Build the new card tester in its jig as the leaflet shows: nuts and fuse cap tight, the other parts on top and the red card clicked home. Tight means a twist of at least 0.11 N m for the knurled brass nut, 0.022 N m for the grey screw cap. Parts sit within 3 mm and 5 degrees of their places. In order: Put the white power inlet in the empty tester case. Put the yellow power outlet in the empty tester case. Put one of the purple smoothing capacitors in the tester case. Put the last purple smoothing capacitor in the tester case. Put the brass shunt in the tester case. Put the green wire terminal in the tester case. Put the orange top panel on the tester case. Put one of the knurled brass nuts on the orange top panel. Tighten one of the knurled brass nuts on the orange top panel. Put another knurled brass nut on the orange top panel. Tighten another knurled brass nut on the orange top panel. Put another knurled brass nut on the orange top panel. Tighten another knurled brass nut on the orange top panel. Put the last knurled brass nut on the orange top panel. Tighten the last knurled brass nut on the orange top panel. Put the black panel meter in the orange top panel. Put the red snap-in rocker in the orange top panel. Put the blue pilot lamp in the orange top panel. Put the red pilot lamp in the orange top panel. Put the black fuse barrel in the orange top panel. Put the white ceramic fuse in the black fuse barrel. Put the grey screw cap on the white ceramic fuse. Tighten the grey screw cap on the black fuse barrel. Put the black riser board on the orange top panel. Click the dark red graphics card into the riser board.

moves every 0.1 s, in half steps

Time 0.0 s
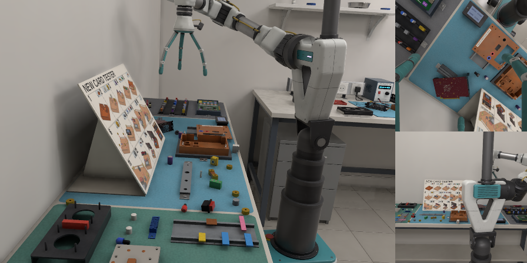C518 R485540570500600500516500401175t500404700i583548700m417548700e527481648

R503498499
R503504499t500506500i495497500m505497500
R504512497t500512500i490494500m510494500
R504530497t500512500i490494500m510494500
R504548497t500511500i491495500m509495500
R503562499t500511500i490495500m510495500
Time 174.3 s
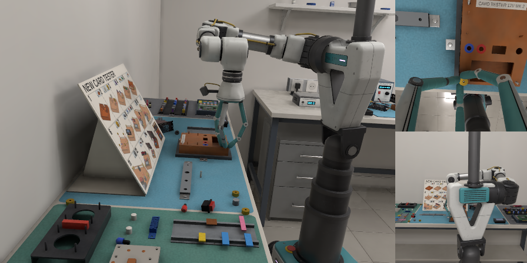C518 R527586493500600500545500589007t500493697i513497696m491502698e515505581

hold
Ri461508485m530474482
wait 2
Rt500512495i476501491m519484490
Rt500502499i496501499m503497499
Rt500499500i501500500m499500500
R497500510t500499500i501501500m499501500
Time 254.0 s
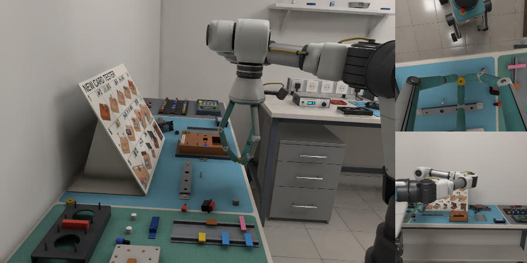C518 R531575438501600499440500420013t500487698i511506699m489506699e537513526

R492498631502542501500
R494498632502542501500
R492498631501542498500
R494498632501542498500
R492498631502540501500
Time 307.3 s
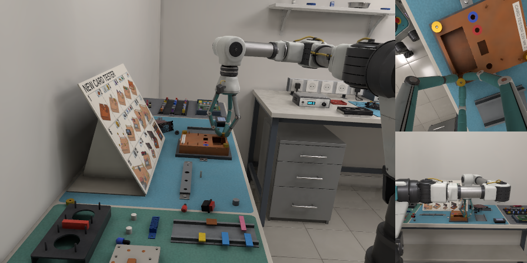C518 R527586521500600499439501579015t500486697i513504698m488510699e607515560

R503480499i498501499
R503472499t500501500i498501499
R502466496
R502472496t500499500i502502500m498501500
R502480496t500496502i504503502m496500501
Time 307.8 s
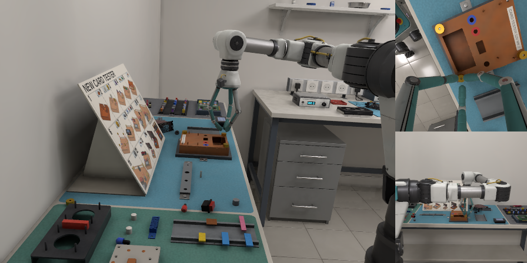C518 R527581521500600499439500579016t500487697i512506697m487510699e607515560

Rt500495502i505503502
Rt500496502i503503502m497500501
Rt500497501i502502501
Rm499500500
Rt500498500i484491494m499500500
Rt500499500
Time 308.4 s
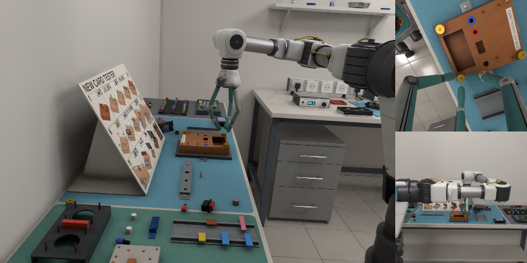C518 R527581521500600499439501579019t500480700i508505697m483510700e607515560

Ri484491494
Ri485491492
Ri485492492
Ri485492491
Ri486492490
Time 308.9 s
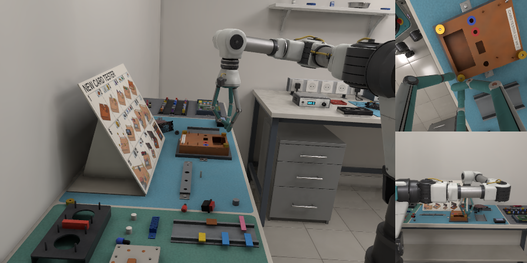C518 R527581521500600499439501579025t500480700i484491684m483510700e607515560

Ri487492490
Ri490494491
Ri493496492
Ri496498493
Ri497498494
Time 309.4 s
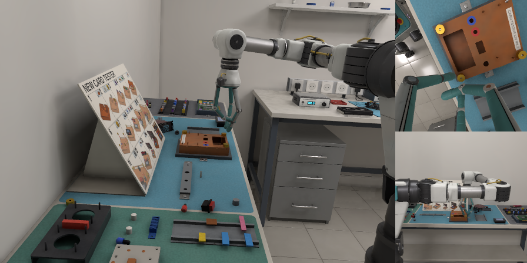C518 R527581521500600499439501579036t500480700i470483670m483510700e607515560

Ri498499494
Ri498499494
Rt500493500i498499494m494503500
Ri498499494
Ri498499494
Ri498499494m498501500
Ri498499494
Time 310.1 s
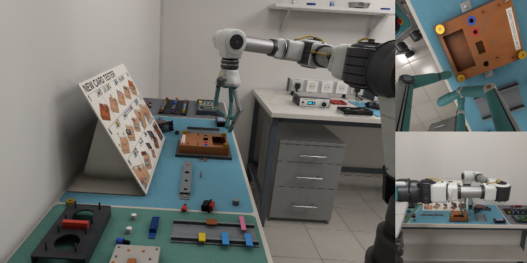C518 R527581521500600499439501579048t500473700i466481657m477513700e607515560

Ri499499494
Ri499499494
Ri499499494
Ri499500494
Ri499500494
Ri499500494
Ri500500494
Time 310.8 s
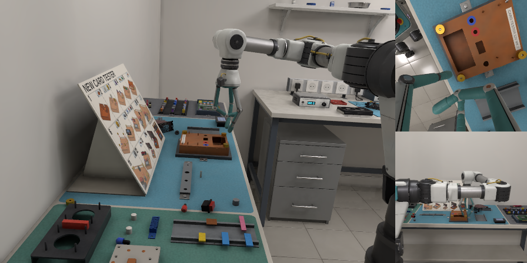C518 R527581521500600499439501579050t500473700i464480644m477513700e607515560

hold
hold
Rt500507500m506497500
hold
hold
hold
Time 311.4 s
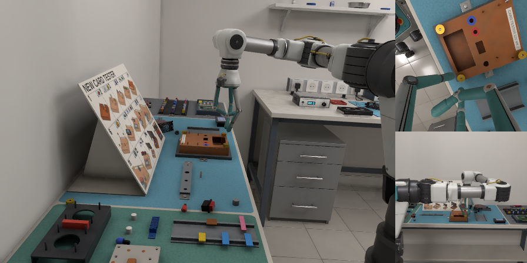C518 R527581521500600499439501579041t500480700i464480640m483510700e607515560

hold
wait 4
R501484494502504501500
R498470487502510501500
R489454469503528504500
R479448449503548506500
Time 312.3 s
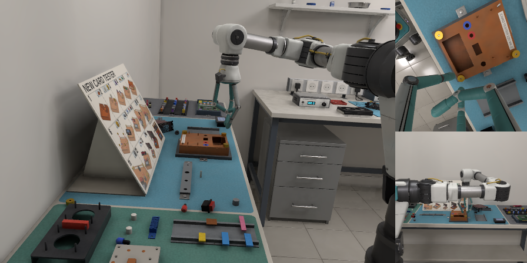C518 R526576519499600500446499584041t500480700i464480640m483510700e605515560

R466460422506574510500
R455476400505594512500
R450490384505608516500
R447496377501616519500
R446496375500620522500
